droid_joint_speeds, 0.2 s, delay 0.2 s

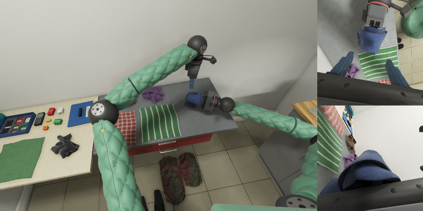R joints 53 63 -55 122 -88 7 -100, 755 -177 931, 58 81 5, 4 -9 100, 8. L joints 106 9 -82 82 -76 102 -50, 753 -180 1052, -1 0 -100, -81 59 1, 75. Torso joints 451. Base. Camera 145 148 1645, 64 -13 -75, -28 -96 -7

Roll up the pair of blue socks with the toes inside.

[-0.04, -0.02, 0.07, -0.01, -0.08, 0.07, -0.60, 0.94, 0.00, 0.00, 0.00, 0.00, 0.00, 0.00, 0.00, 0.31, 0.000, 0.000, 0.000, 0.00]
